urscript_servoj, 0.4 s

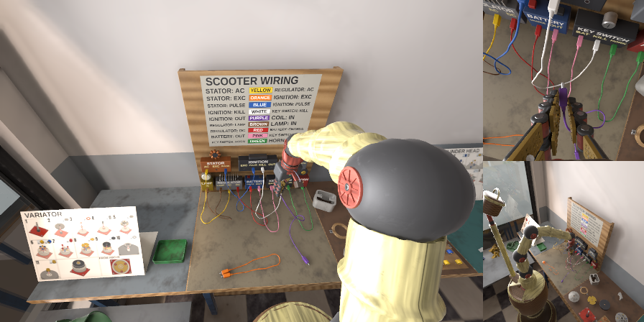R joints 17 -2 25 102 5 46 -25, 538 -141 232, 17 1 -98, 7 -100 0, 11. Torso joints 213. Base. Camera 57 167 864, 73 -21 -65, -27 -96 0
servoj([0.3047, -0.0392, 0.4293, 1.7859, 0.0865, 0.8010, -0.4334])
rq_move(233)
set_torso([0.213])
set_base([0.000, 0.000, 0.0000])

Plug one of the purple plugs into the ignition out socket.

servoj([0.2632, 0.0898, 0.3841, 1.6263, 0.0117, 0.8535, -0.0837])
rq_move(254)
set_base([0.000, 0.000, -0.0002])
